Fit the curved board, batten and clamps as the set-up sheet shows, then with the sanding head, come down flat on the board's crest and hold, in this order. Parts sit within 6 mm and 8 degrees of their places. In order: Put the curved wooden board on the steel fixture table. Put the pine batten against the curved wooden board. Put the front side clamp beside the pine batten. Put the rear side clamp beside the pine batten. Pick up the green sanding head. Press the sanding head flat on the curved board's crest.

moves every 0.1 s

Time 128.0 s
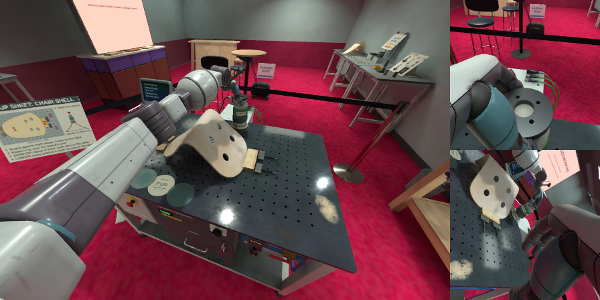C541 R634567293512587548433472568064t522516653i530600654m506600655e653572149 L526594483554584508510503401072t516487652i528393655m506396654e447559350 E514540

L500520498e504511498
L498515497e502509499
L498511496e500507500
L499504496e499504501
L498502497e500502500
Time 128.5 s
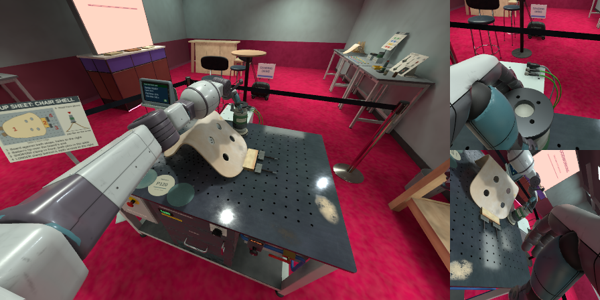C541 R634567293512587548433471568064t522516653i530600654m506600655e653572149 L527605483554584509511504401072t516487652i529393655m507396654e449564349 E514540

L498503498e501502500
L498503499e501501500
L498503499e500501501
Le500501501
Le499500502
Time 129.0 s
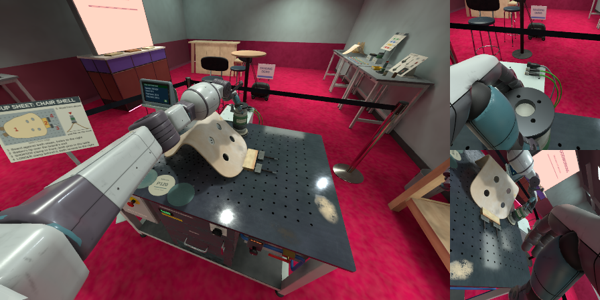C541 R634568294512587548433471568064t522516653i530600654m506600655e653572150 L527606484553584510511505401072t518487653i529393655m507396654e449565350 E514540

hold
L499500499499500500500t502476498
hold
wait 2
Lt502478498i500518499
L500505500t501489500i500509500m499502500
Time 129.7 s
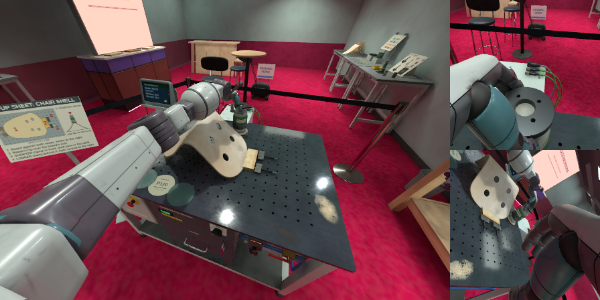C541 R634568293512587548433471568064t522516653i530600654m506600655e653572150 L527606484553584510511505401072t518487653i530393655m507396654e449565350 E514540

Lt500501500i500501500m500501500
Li500499500m500499500
Lm500499500
Lt500501500i499500500m500498500
Li500499500m500497500
Lt500506500i500495500m499493501
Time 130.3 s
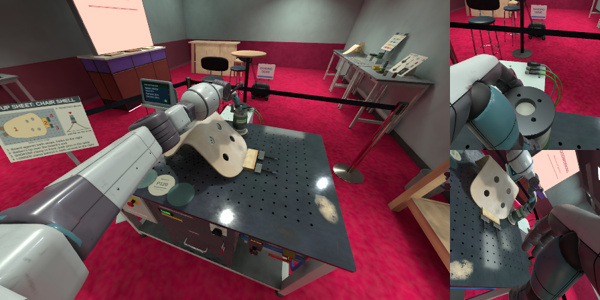C541 R634567293512587549433471568064t522516653i530600654m506600655e653572150 L527607484553584510511505401077t519489653i530390654m508393653e449565350 E514540

Lt501512500i500491500m498489501
Lt502516500i500490500m498486501
Lt503516500
L499497500t502510500i500492500m500491500
L498495499t501507500m500492500
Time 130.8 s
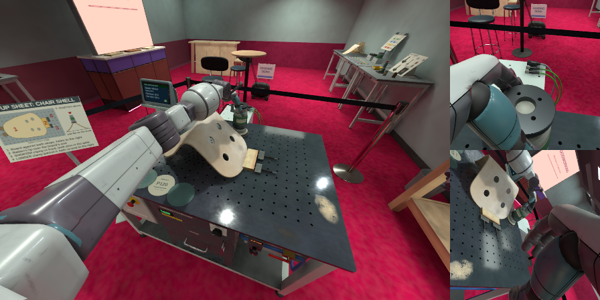C541 R634567293512587549433471568064t522516653i530600654m506600655e653572150 L526607483553584509511504401114t522510653i530375655m506376655e449565350 E514540

L496491498t500505499i500496500m500493500
L493488498t500503499i500497499
L490483498e483492501
L487479498e481490501
L485474498
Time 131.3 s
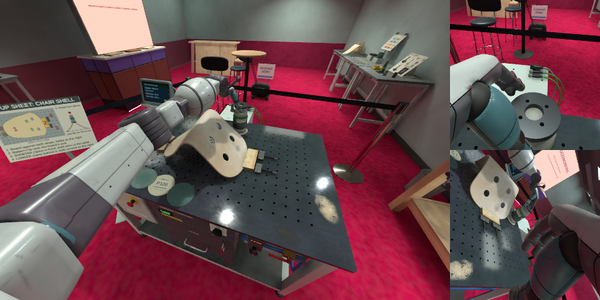C541 R634567293512587549433471568064t522516653i530600654m506600655e653572150 L522599482553584510511504401119t522513652i530373655m506370655e443563350 E514540

L484470497500500500500
L483467497
L483464497
L483463498
L484466497
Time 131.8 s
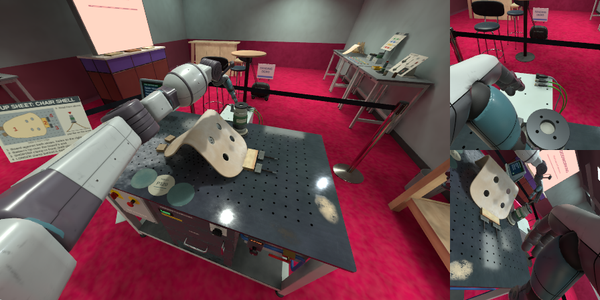C541 R634567293512586549433471568064t522516653i530600654m506600655e653572150 L514582481553584510511505401119t522514652i530373655m506370655e434557350 E514540

L488473498
L492481499e492488499
L496491500e496493499
hold
hold
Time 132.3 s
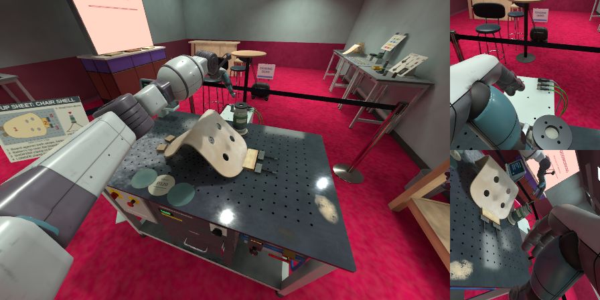C541 R634567293512587549433471568064t522516653i530600654m506600655e653572150 L511576480553584510511504401119t522514652i530373655m506370655e431553350 E514540

hold
L500499500
hold
hold
hold
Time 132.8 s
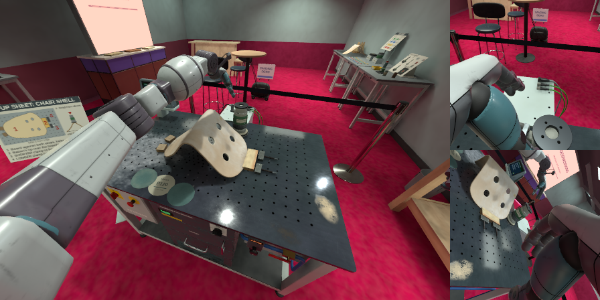C541 R634567293512586549433471568064t522516653i530600654m506600655e653572150 L511575480553584510511504401119t522514652i530373655m506370655e431553350 E514540

hold
hold
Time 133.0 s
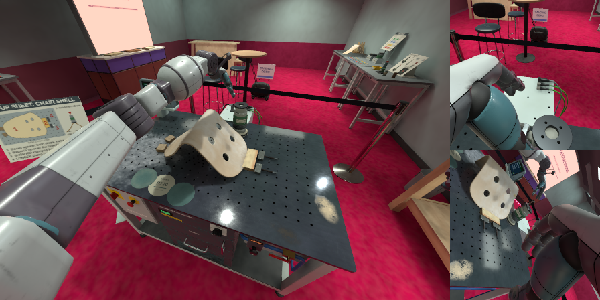C541 R634567293512586549433471568064t522516653i530600654m506600655e653572150 L511575480553584510511504401119t522514652i530373655m506370655e431553350 E514540

hold
hold
hold
hold
hold
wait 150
done
